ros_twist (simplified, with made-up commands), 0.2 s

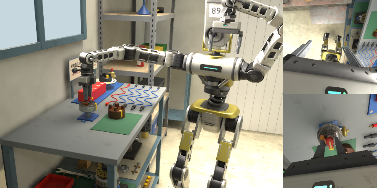R 499 -535 971, 0 0 -100, -96 -26 0, 32. L 324 110 1272, 0 0 -100, 0 -100 0, 110. Base. Camera 1586 424 1455, -82 -48 -31, -51 86 3

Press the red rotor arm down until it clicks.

right_twist: {linear: {x: -0.001, y: -0.002, z: 0.063}, angular: {x: 0.00, y: 0.00, z: 0.00}}
right_gripper: {position: 0.032}
left_twist: {linear: {x: 0.000, y: 0.000, z: 0.000}, angular: {x: 0.00, y: 0.00, z: 0.00}}
left_gripper: {position: 0.110}
cmd_vel: {linear: {x: 0.000, y: 0.000}, angular: {z: 0.00}}
